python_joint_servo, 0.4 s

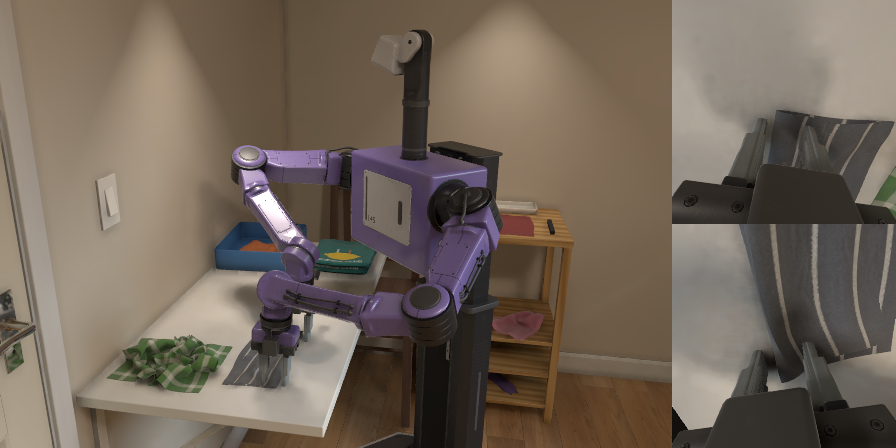R joints 98 25 57 121 -80 -75 70, 346 -59 794, 4 -3 -100, 75 -66 5, 39. L joints 61 34 101 100 33 103 -100, 479 92 793, 4 -3 -100, 75 -66 5, 36. Torso joints 727. Base. Camera 953 1180 1526, -48 -82 -31, -86 50 0
right.servo_j([1.717, 0.432, 1.002, 2.118, -1.405, -1.304, 1.225])
right.gripper.move(0.039)
left.servo_j([1.069, 0.600, 1.761, 1.739, 0.568, 1.799, -1.748])
left.gripper.move(0.036)
torso.move(0.727)
base.move(0.000, 0.000, 0.000)

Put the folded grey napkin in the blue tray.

right.servo_j([1.724, 0.432, 0.988, 2.106, -1.411, -1.314, 1.221])
right.gripper.move(0.033)
left.servo_j([1.062, 0.586, 1.771, 1.722, 0.564, 1.768, -1.740])
left.gripper.move(0.032)
